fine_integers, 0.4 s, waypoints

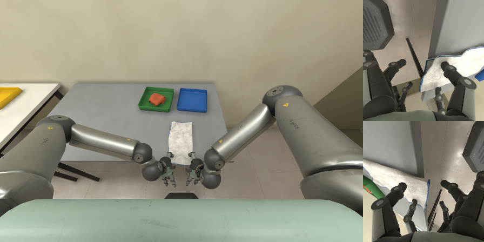R 341 -48 11, 48 25 -84, -87 -1 -50, 74, tips 0 -47 145, 23 102 129, 0 45 147, -23 102 129. L 338 56 -1, 36 -24 -90, 93 0 37, 75, tips 0 47 145, 23 -101 131, 0 -45 147, -23 -102 129. Base. Head 0 53. Camera 128 0 692, 60 0 -80, 0 -100 0
34123,-4833,1090,-19028,17625,-2585,7384,0,-4653,14517,2303,10239,12917,0,4500,14678,-2303,10237,12919,33813,5574,-77,19563,18596,1327,7498,0,4740,14491,2303,-10066,13097,0,-4528,14677,-2303,-10227,12926,0,0,0,16,9266

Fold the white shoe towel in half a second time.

34128,-4825,1086,-18975,17737,-2532,7433,0,-4718,14515,2303,10196,12969,0,4488,14677,-2303,10195,12970,33279,5501,-293,19577,18623,1287,7303,0,4615,14503,2303,-10363,12889,0,-4521,14681,-2303,-10174,12960,-17,-23,-2,13,9267
